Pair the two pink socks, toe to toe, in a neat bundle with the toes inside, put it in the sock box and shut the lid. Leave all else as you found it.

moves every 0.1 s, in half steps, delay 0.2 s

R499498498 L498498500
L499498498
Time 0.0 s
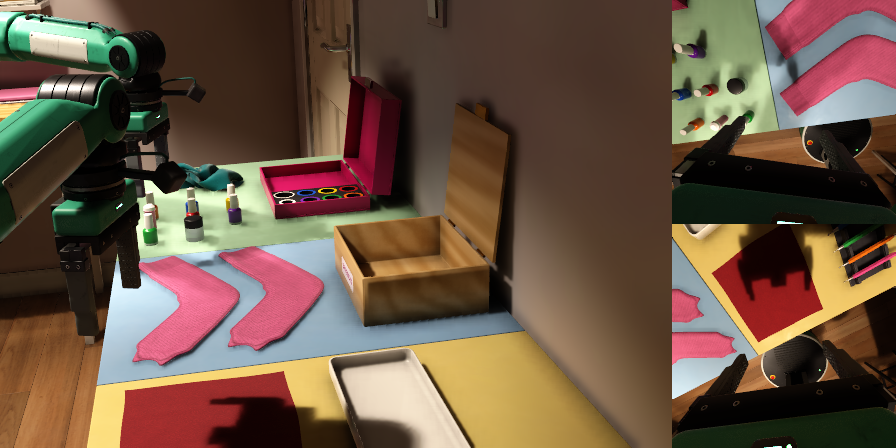C519 R434598458499600500485500401110e409559370 L419600589501600499485499401110e335539630

L499500496498498500500
L504504491496496499500e508520508
L510510486494496499500e516534512
L514514479490494498500e521546514
L517516471488492497500e525554514
L523518465486492497500e534558512
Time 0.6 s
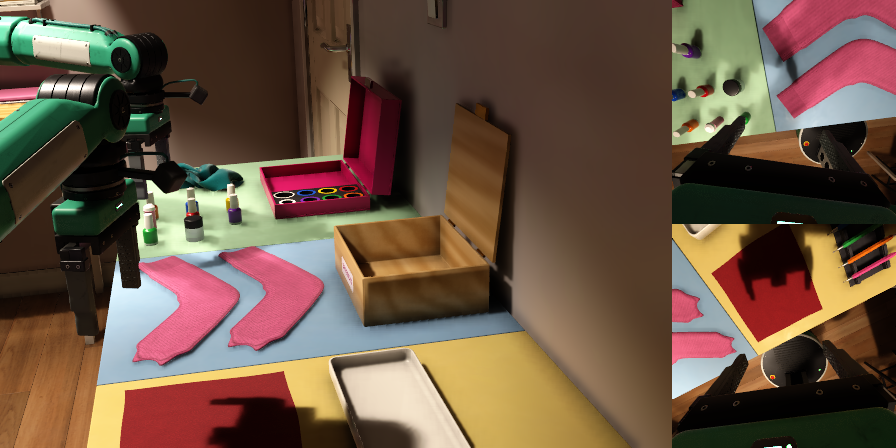C519 R435598458499600500485500401110e409559370 L420601587501600495488496401110e337545632

L527520457486490499500e542568512
L533520448484490498500e549576510
L538518437482490498500e561580505
L541516426482490498500e573580497
L541512415484492500500e581580489
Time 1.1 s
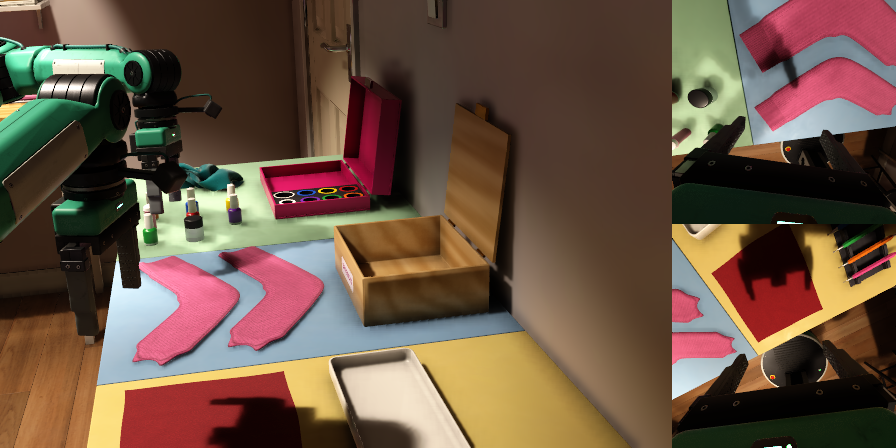C519 R435598458499600500485500401110e409559370 L429608574504598480497480402110e349563634

L542510412485490502500e589574483
L544508412488488507500e598566471
R496498499 L542506412493488511500e604552462
L539504409497488514500e609542451
L539496407503488513500e610524445
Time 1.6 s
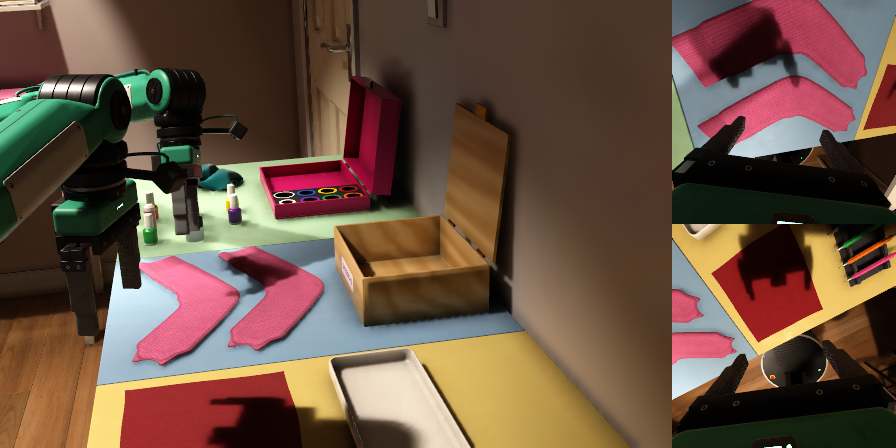C519 R434598458499600500485500401110e409559370 L441611551501595469508469405110e373581628

L537492408508490510500e608506438
L533484409513490507500e603492435
L527480416515490506500e595480431
L523478423517490504500e585472432
L520476429518492500500e574466434
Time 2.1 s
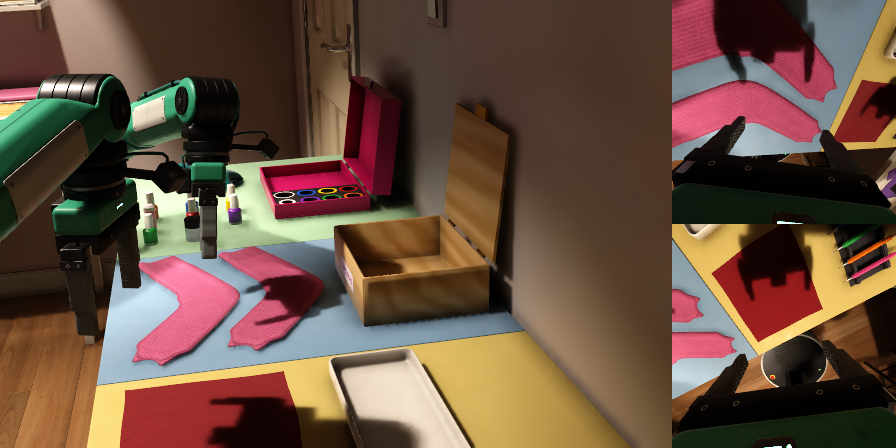C519 R434598458499600500485500401110e409559370 L451609529495597475520477405110e401582611

L516474436519492497500e566460434
L511474445517492496500e554456441
L509476457516492496500e542462446
L507478465514492495500e534470455
L505484472512494495500e526476463
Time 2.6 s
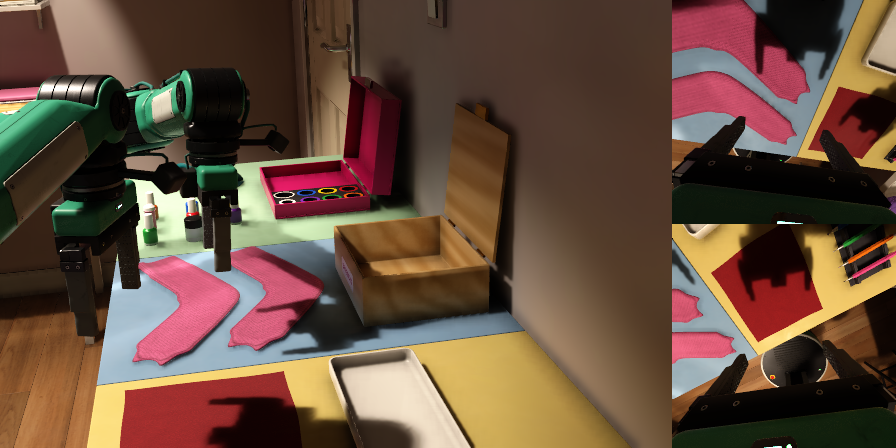C519 R434598458499600500485500401110e409559370 L456602511497600493529495404110e417571595

L503488480507496496500e517480473
L500492490505498497500e510490484
L499494496e503494495
Le500496498
hold
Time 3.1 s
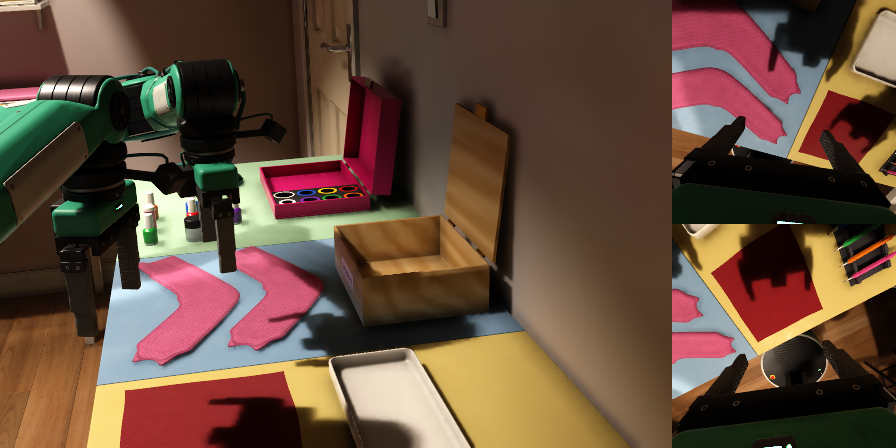C519 R434598458499600500485500401110e409559370 L457600507500600500532500405110e421566590

hold
hold
hold
L496498499
hold
hold
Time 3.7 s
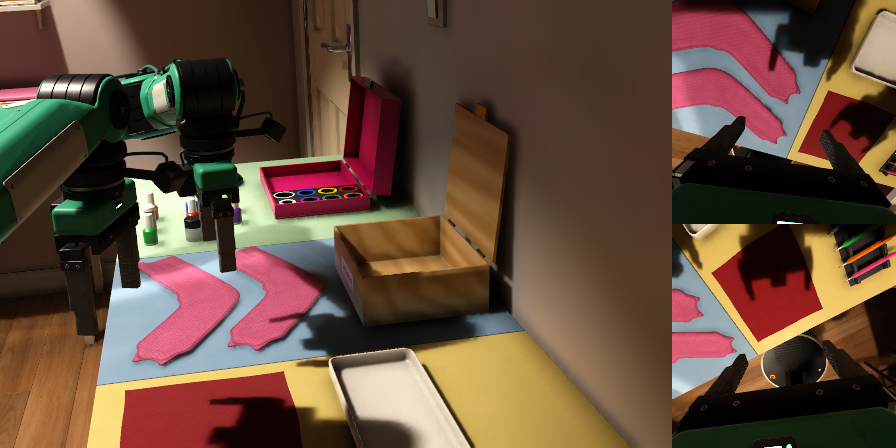C519 R434598458499600500485500401110e409559370 L457600507500600500532500405110e421566590

hold
B501503504
B504513514
B507528528
B510541541
B512550550
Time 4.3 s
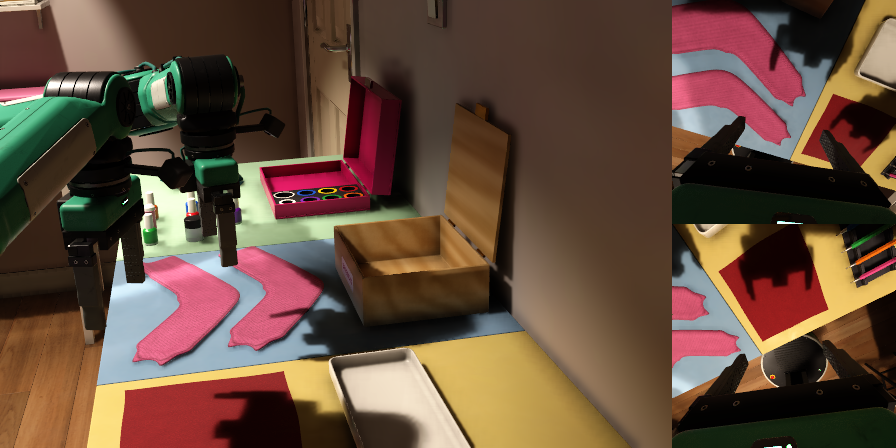C519 R437598467499600501489501401110e416559380 L457599517500600501536501407110e418566600

B514555556
B514557558
L497496497 B513553554
R497498497 B511546547
B508535536
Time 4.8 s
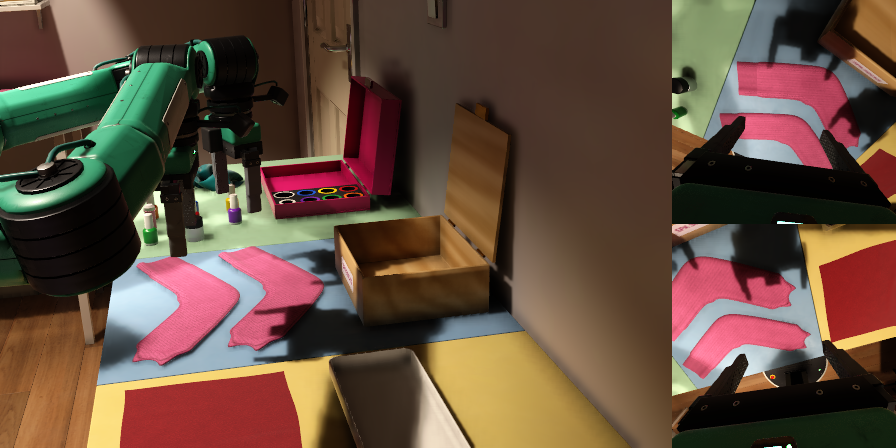C519 R446598527499600500511500401110e442559431 L455600580500600500555500417110e401566646

B505521522
hold
hold
hold
hold
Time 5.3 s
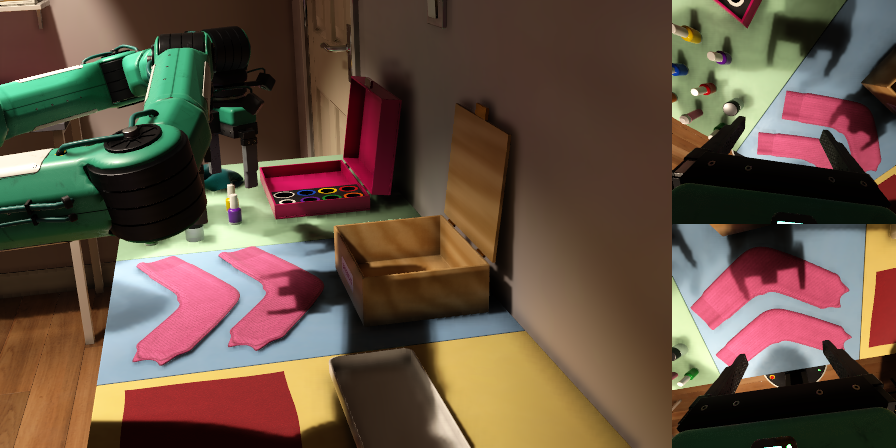C519 R446598541499600500516500401110e449559449 L452600594500600500559500420110e393566662

hold
hold
hold
R507506481500508500489 L499520496500500500478
R516514467500518500471 L499548496500500500460
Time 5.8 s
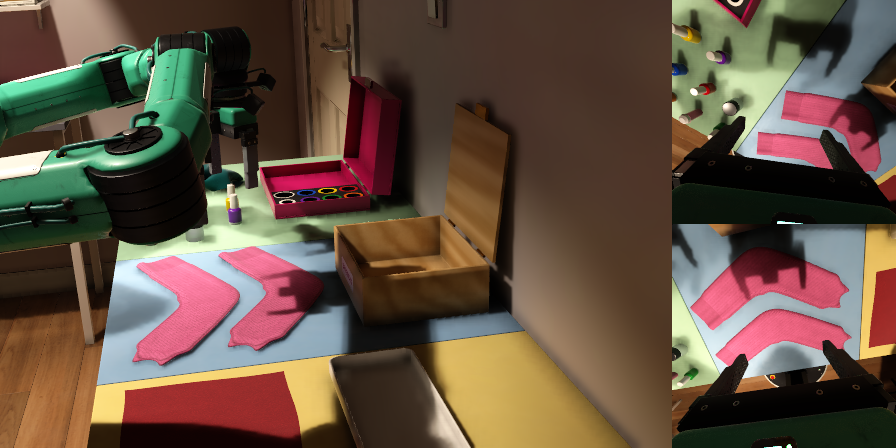C519 R446598541499600500516500401106e449559450 L452600594500600500560500420109e392566662

R524522452500526500500 L499570496500500500460
R528524443500530498481 L499576496500500500460
R531526440500530498500 L499566496500500500475
R532528438500532500482 L499552496500502498500
R532530438500532500500 L499528498
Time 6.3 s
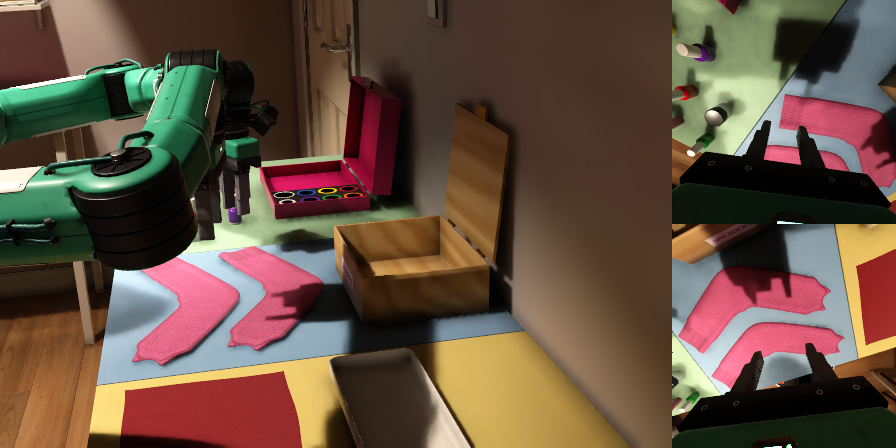C519 R454605527500600500490500400052e447563437 L453618594500600500560500420034e392574663

R532532436500532498490 L497508497
R532540436500526498500
R531550440500520500500
R526552453 L500498500
R517544465
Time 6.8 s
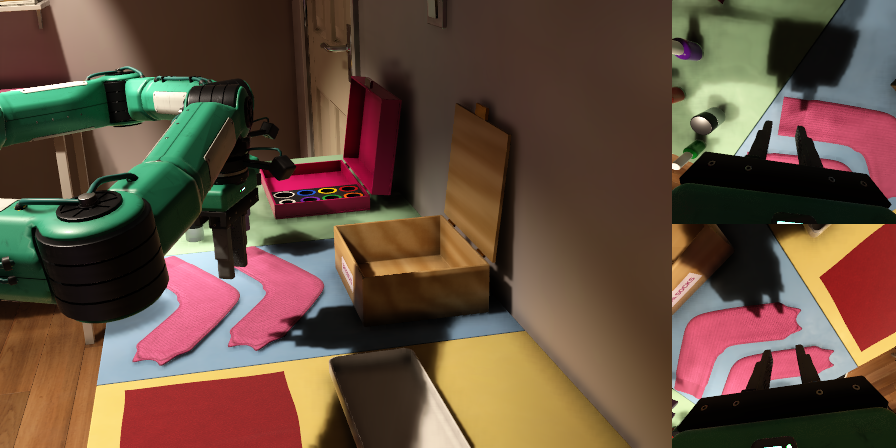C519 R463616511500600500466500406034e442570421 L453621593500600500559500419034e391576663

R507524481
R501506494
hold
hold
hold
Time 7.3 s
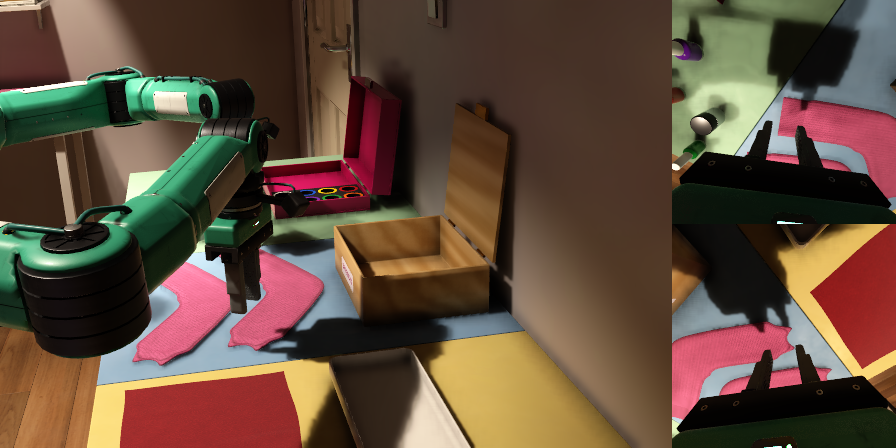C519 R465621507500600500467500406034e441573418 L453621594500600500559500419034e391576663

hold
hold
R498496501
hold
L498498501
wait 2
R496520499 L499516496
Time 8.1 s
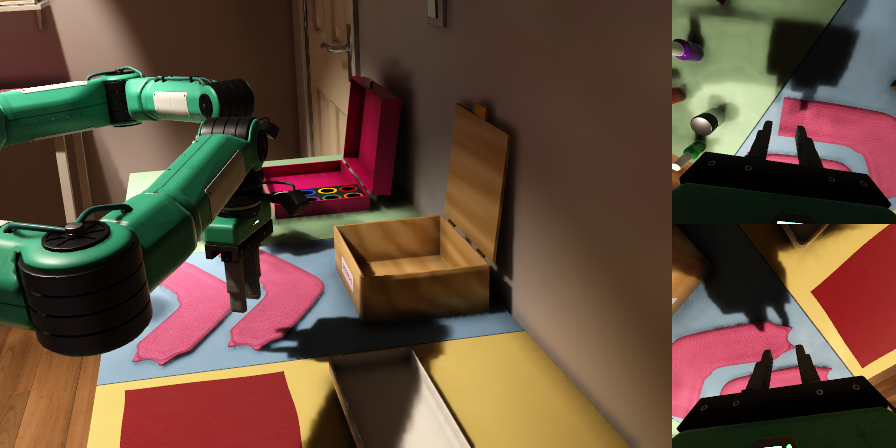C519 R465621508500600500467500406034e441573418 L453621594500600500559500419034e391576663

R496542499 L499536494e505510495
R496552499e499522498 L499546494
R498548500e499518498 L499544496
R498538500 L497538497
R498534500 L496532499
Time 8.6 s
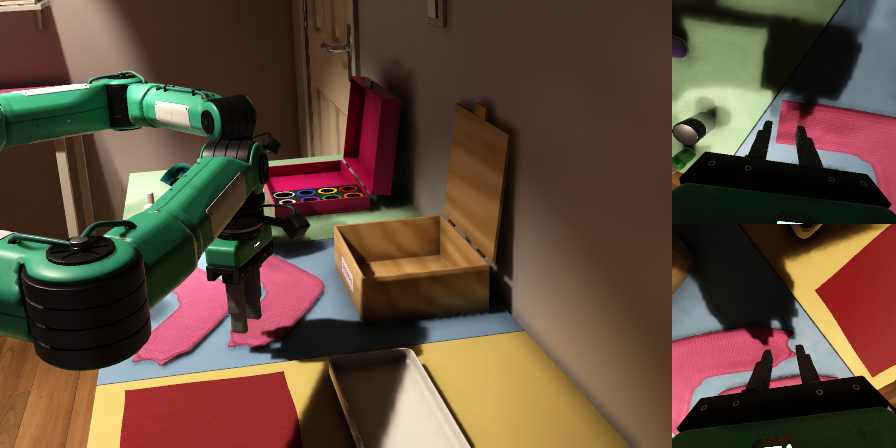C519 R464632508500600500467500406034e441577418 L453631593500600500559500419034e392579663

R498518500 L498516500
hold
hold
R500506500
R498510500
hold
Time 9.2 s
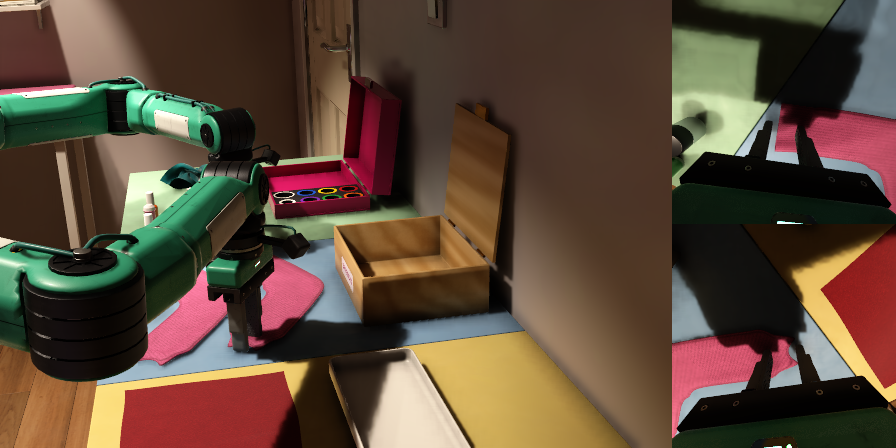C519 R464635508500600500467500406034e440579418 L453633593501600499559499419034e391580663

hold
R501504504500500500487 L503504495501500502487
R503500511500500502479 L507500489501500502479
R504500516 L507500487
R502500515498500500500 L507500487
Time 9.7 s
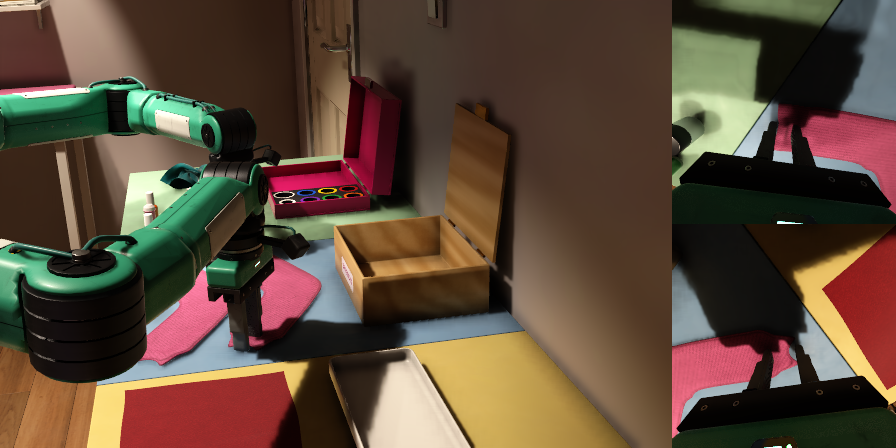C519 R465635509500600501467501406013e441579418 L454633591501600500559499419013e393580662

R501500511 L504500491
hold
hold
R498500500500500500494 L498500500500500500493
R498500500500500500494 L498500500500500500493
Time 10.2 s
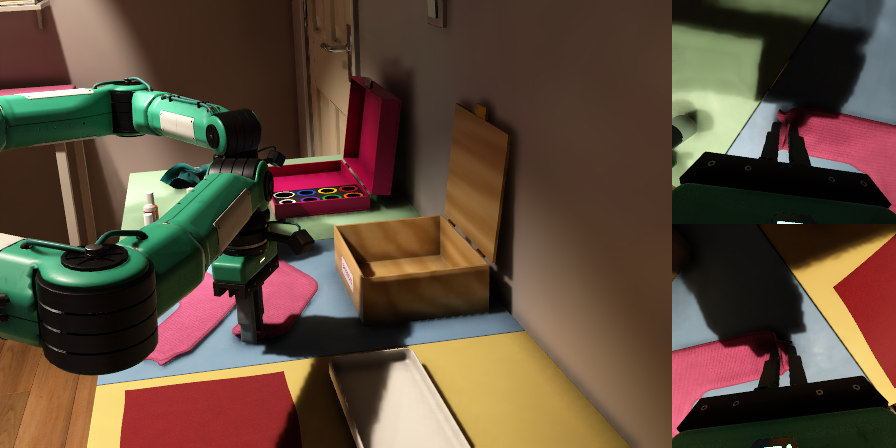C519 R465635511500600500467500406009e442579421 L455633590500600500559500419009e394580660

R498500500500500500495
hold
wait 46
R498496500 L498496500
R496476499 L496476499
R494452499 L495452497
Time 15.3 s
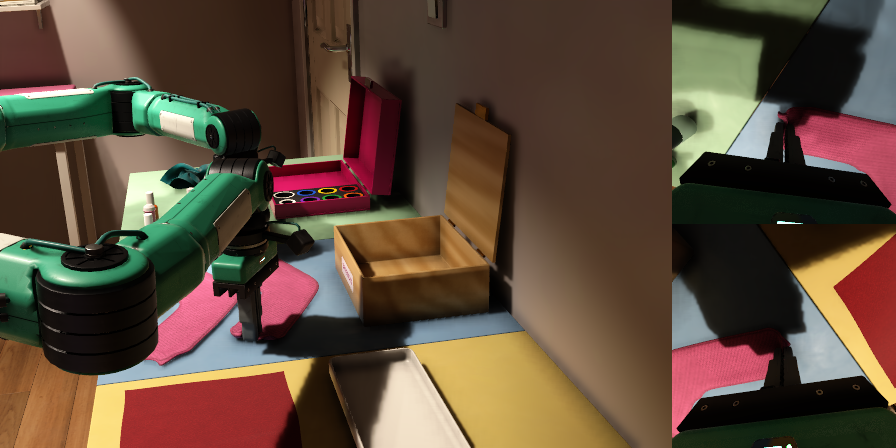C519 R465635511500600500466500406003e442579421 L455633590500600500559500419004e394580660

R490428500 L493426496
R486414499 L487414495
R476412496 L475412492500498500500
R463422491e500480502 L460420486e498462501
R446438485500496500500e492468484 L441436481502496500500e493464504
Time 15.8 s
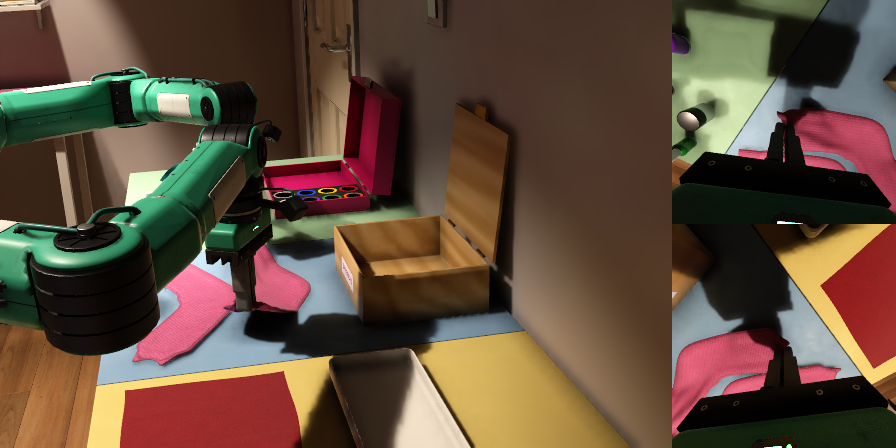C519 R463619511500600501466501406003e442571420 L453617589500600500559500419004e394573660

R437458478 L427456478500496500500
R441472479500496502500 L431472479500496500500
R454484485 L446482485
R475492492 L471490491
R490496498
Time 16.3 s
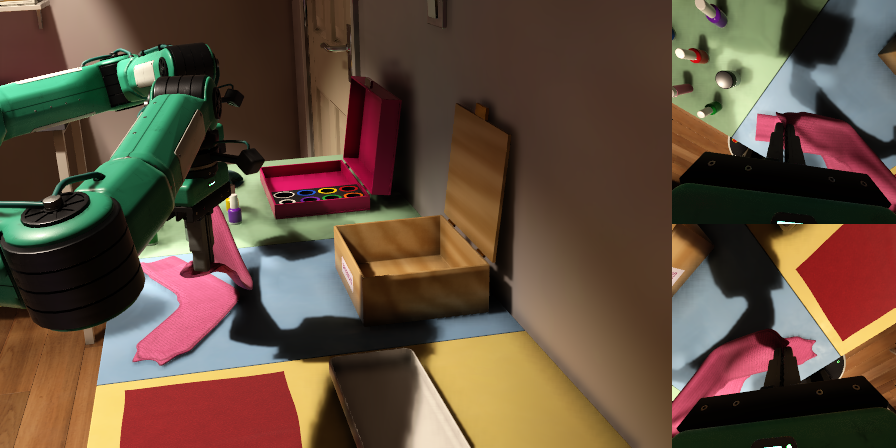C519 R449606507500600501469501405003e439565415 L437604584501600500562500421004e391567663

hold
L498500500
hold
hold
hold
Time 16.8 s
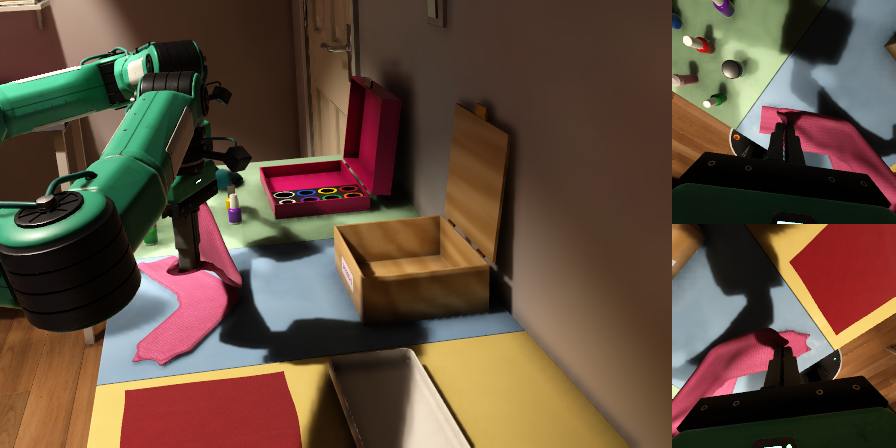C519 R447605506499600500469500405003e439565415 L435603583500600500562500421004e391567663

R492522498 L492522498
R484546498 L482544498
R472556495 L470554495
R463554491 L462554495
R457554489 L456554493
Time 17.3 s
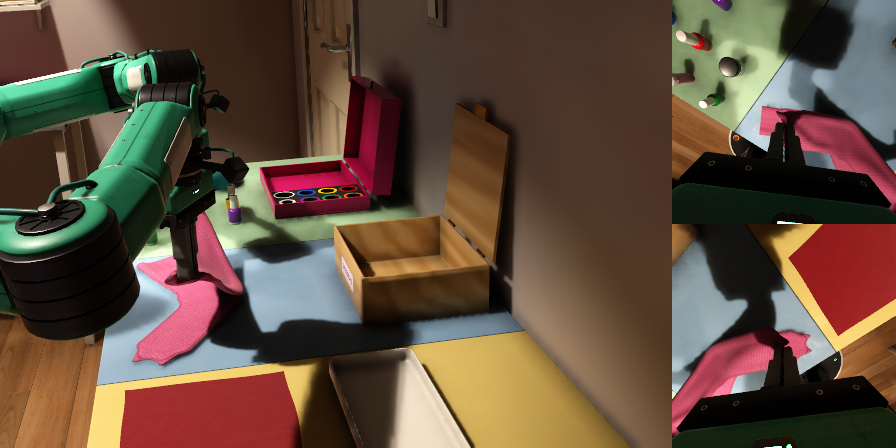C519 R445612506499600500469500405003e439569414 L432609583500600500562500421004e390571664

R459554490 L458552494
R465554491e494524490 L464554495
R473554493 L470554497e487520509
R483544496 L480544497e493516502
R487536495500500498517 L486534499500500500515e493518504
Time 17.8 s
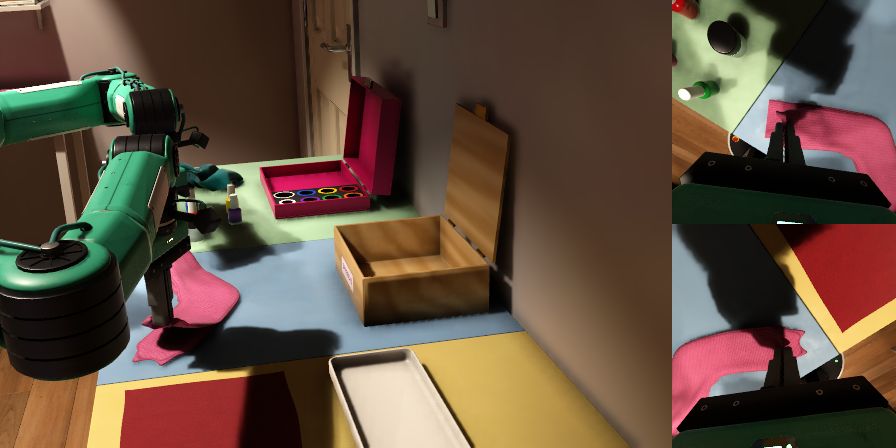C519 R435627504500600500469500405003e437576411 L422625582500600501562500421004e386578667

R490522489 L486522505e491512504
R494504484500500500533 L487506511500500500534
R492498482 L488498516
R494498482500500500503 L488496516500500500537
R498490493502500499500 L491486512
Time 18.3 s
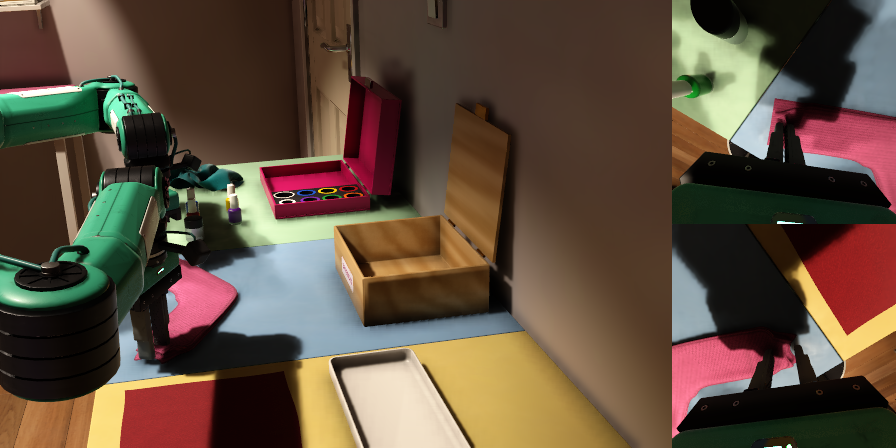C519 R433634501500600500469500405038e435579408 L419631584500600500562500421025e383580669

R501478504507500498500 L494476509
R504474509509500496500 L494470507
R504476509509500496500 L494472507
R501486506 L497482503
R500494502502498500503 L498494501500500500503
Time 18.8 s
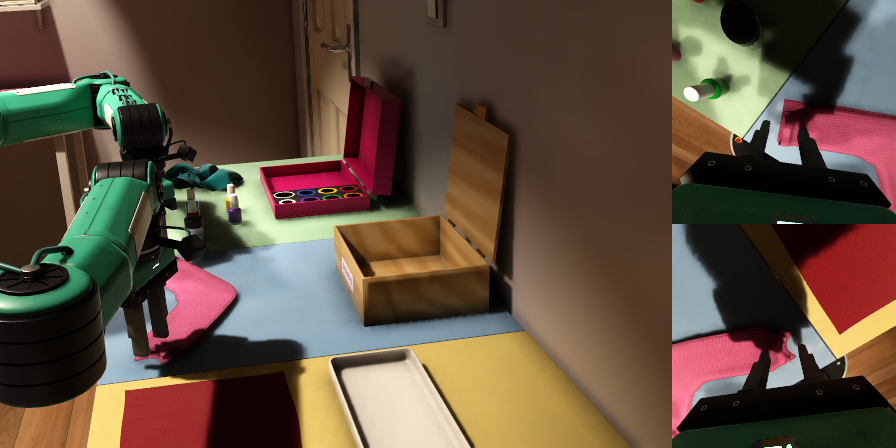C519 R433630501502600505469506405041e433577405 L417626586500600500562500421041e380577671

hold
R498498500500500500500
R498498500
hold
hold
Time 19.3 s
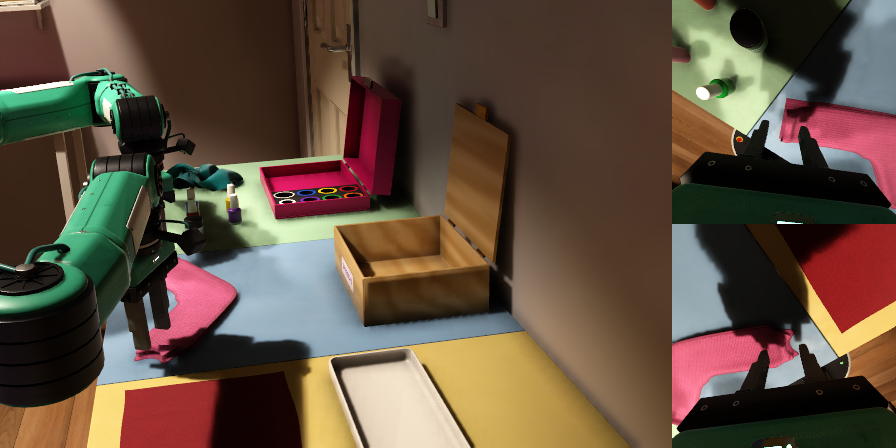C519 R433628502502600507470507405044e433577405 L417625587500600500562500421044e380577671

R500514500 L500474500498498500500
R500528502500498500500 L501452502495498497500
R500532502 L500440508493498494500
R499528504500498500483 L498438518493498494500
R501518511 L495448538
R504506517500500500479 L491464553499500498500
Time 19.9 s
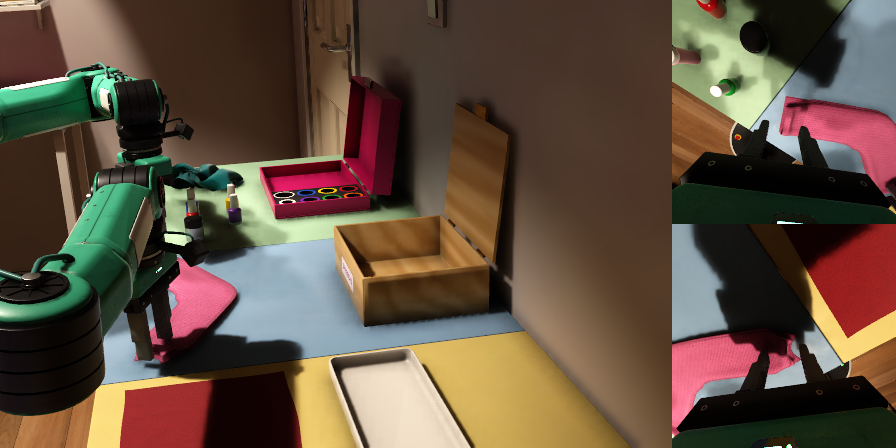C519 R434635502502600507471507405034e433581406 L417614589504600496563495422044e375573673

R505506520 L487478563
R503506519500500500494 L486486565
R501506513500500500494 L486490567
R501504504 L486490567
R502492507496500501500 L488490559
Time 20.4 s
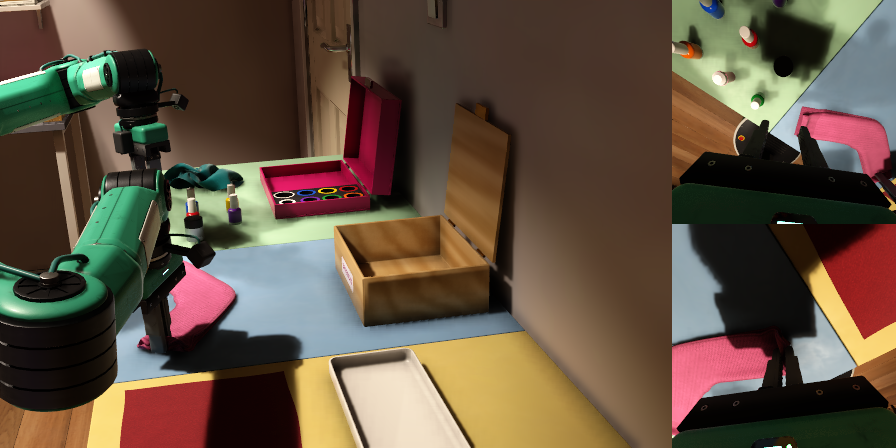C519 R435635507502600507471508405006e436581410 L415608603505600495563493422044e357572680

R502474515494498501500 L490492549
R504456524494498501500 L493496527
R506448526493498502500
R505452522493498502500 L498498500
R504462517
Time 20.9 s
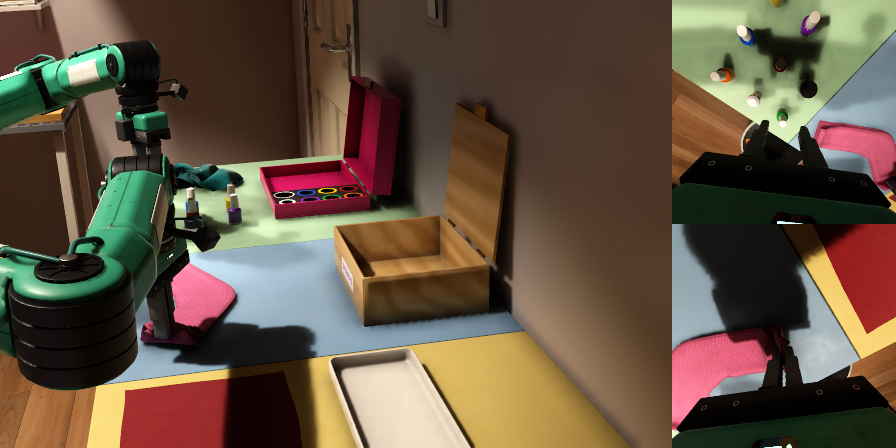C519 R436628511501600503472503404005e441577418 L412606616505600495563493422044e346572683

R500478508498500500500
R500492502
hold
hold
hold
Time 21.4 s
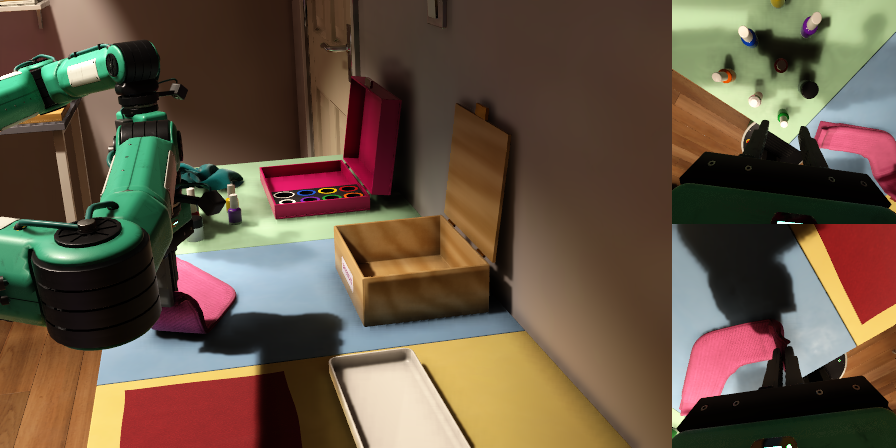C519 R437622514500600500473500404005e442574422 L412606616505600495563493422044e346572683

hold
hold
R499500498
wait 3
R505490520491494502500
R510482544483486504500
R511480563478482505500e531458607 L498498500
R512484569474480504500e526432613
R506494567472480503500e515424621
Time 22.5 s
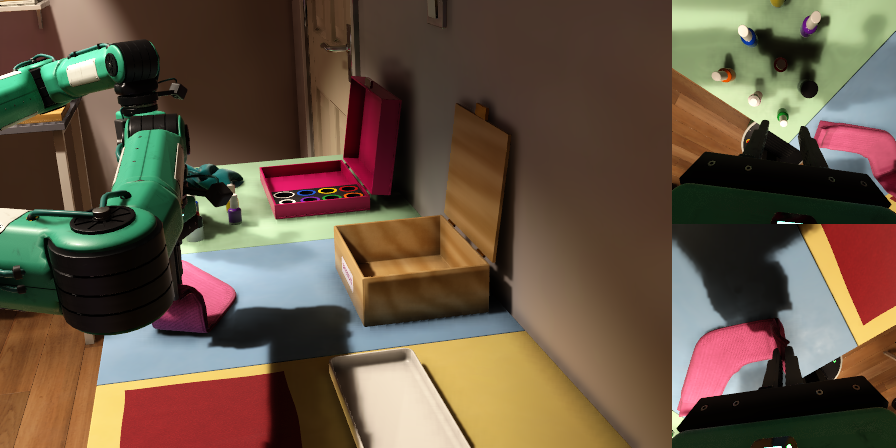C519 R439620522498599490481490402005e447569435 L412606616505600495563493423044e346572683

R500510566473480502500e508444626 Le499494498
R498526559475482502500e499460619
R500538551477484501500e496482610
R498544541480488499500e493498595
R499542531484492500517e489490580
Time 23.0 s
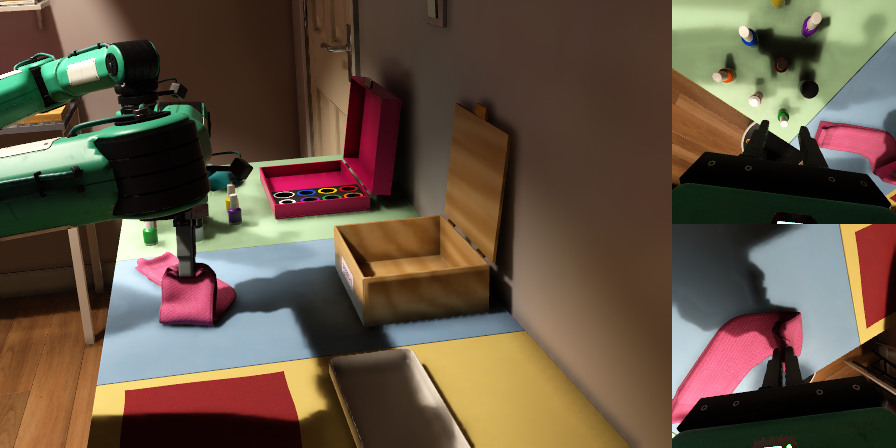C519 R440623538499594467497467406005e449555467 L412606616505600495563493422044e346571683

R498526516492496500500e490486547
hold
hold
R500498502
R499498522
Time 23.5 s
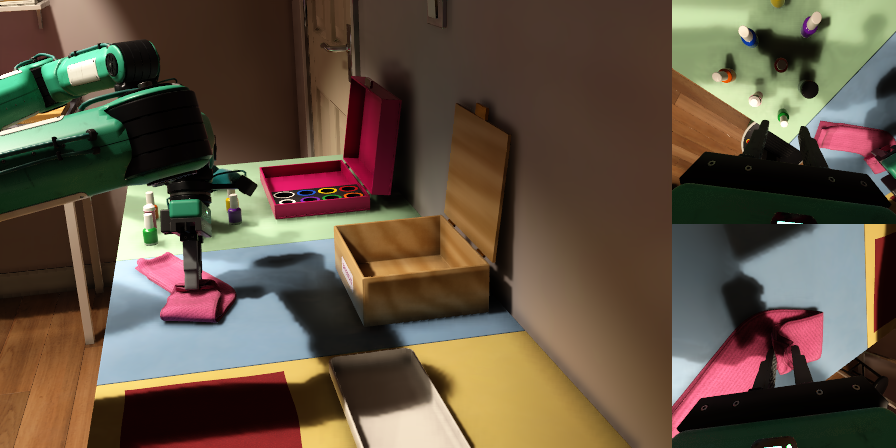C519 R440630544501591458502458409022e447553478 L412606616505600495563493422044e346571683

R497498547
R496496559
R497488555504500499505
R498456526515500499500
R499426489525498500506
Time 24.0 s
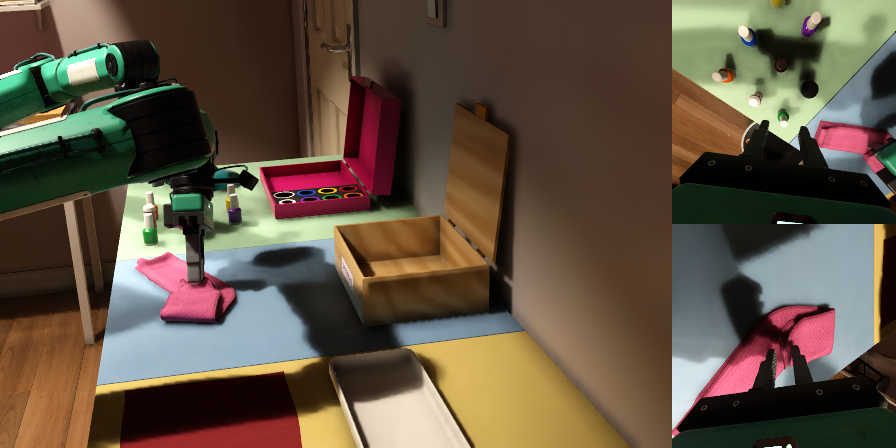C519 R440629556501591459502459409027e445555488 L412606616505600495563493423044e346571683

R502422451529496501500 L499496496500500500500
R504438427528494503505
R505458411524492504500e505486369
R505472402518490502505e498492368
R506478399516488502500e490502366
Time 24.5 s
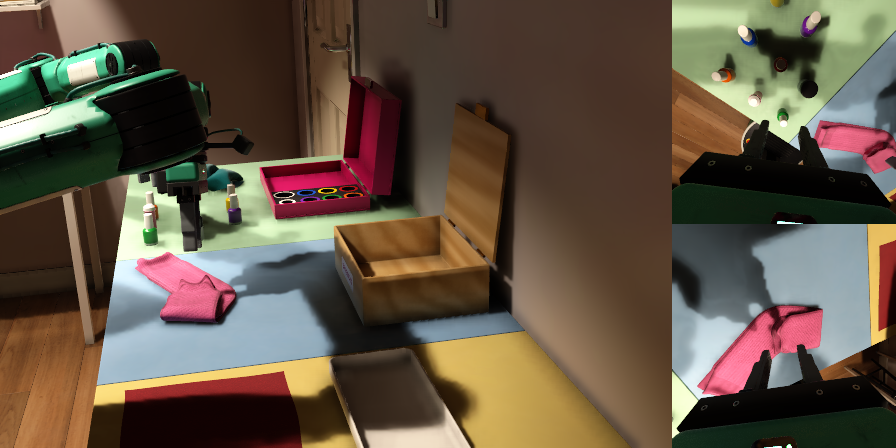C519 R441614546501598479505479402038e447547461 L412606616505600495563493422044e346571683

R507478397518488502505e480510363
R509480395516488502500e471514365
R511482396514490501503e462516369 L499498494
R515484397510492502500e456518378 L502502474
R521486396506496501503e452520393 L509504449
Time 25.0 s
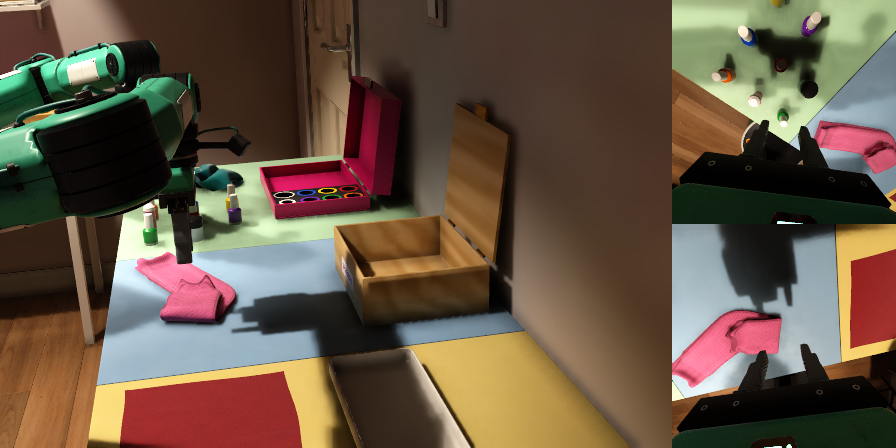C519 R443608518501600496516496401051e441549424 L412606616505600495563493423044e346571683

R529488398502498500500e450518403 L513504431
R534490397e447514413 L514506419
R533490399500500502500 L514508417
R536490398500500502504 L513514421
R535492399 L511530431
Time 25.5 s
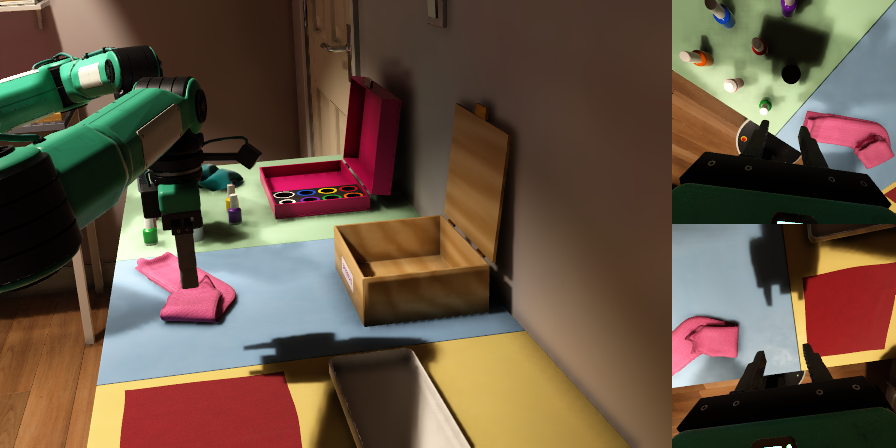C519 R451605491500600500519500402054e426553398 L415608600504600495563493423044e366571678

R532492403 L508548442
R526492418e457508458 L506554460
R520492437 L502550476
R511494466 L500528490
L499508498
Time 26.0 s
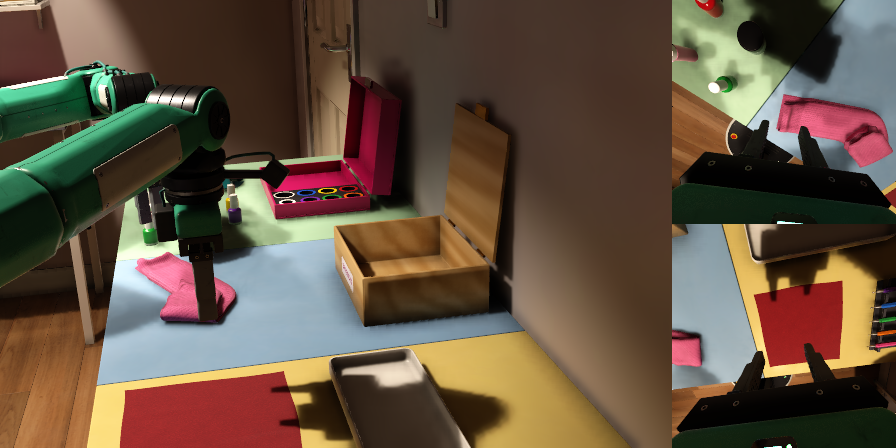C519 R459603466499600501520501402058e413557384 L418619584504600495563494423044e379576671

hold
hold
hold
hold
R500498502
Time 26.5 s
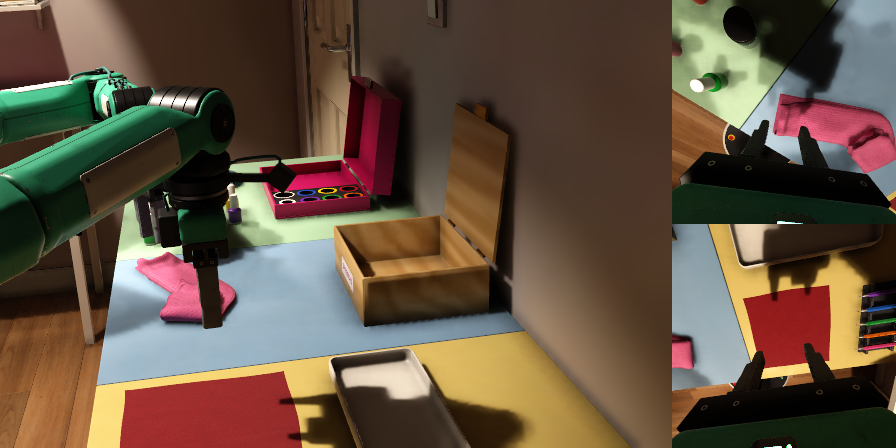C519 R460603463500600500519500402058e413558384 L418621584504600495563493423044e380577671

R499498504
hold
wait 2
L501526496500504500500e502506500
L501552494500506500500
L501558494500506500500
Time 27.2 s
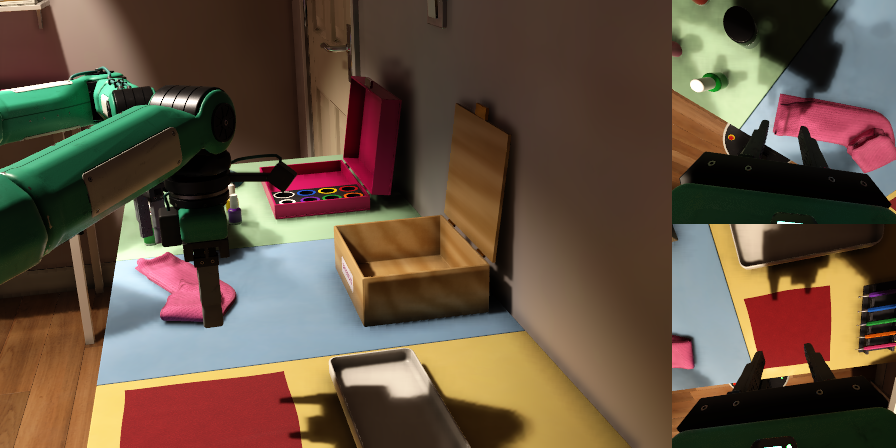C519 R460603464500600500520500402058e413558384 L419623583504600495562493422044e380577671

L501544496498502500483
L504524493
L510508486500500498471
R498498500 L513502482
L510502484
